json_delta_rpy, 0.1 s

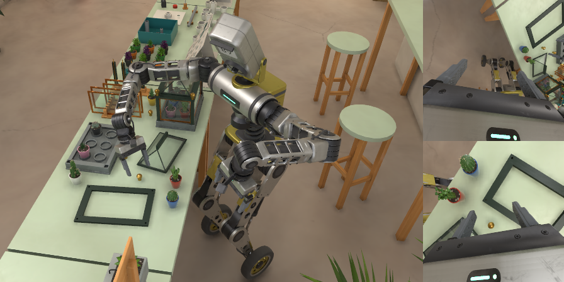R 480 -111 132, -3 44 -90, 100 8 1, 80. L 419 375 382, 0 -26 -97, 0 -97 26, 110. Base. Camera 994 979 1315, -48 -58 -66, -79 61 4

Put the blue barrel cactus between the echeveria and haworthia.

{"right": {"position": {"x": -9.3, "y": 25.3, "z": -4.6}, "rotation": {"roll": -1.3, "pitch": 0.2, "yaw": 8.0}}}
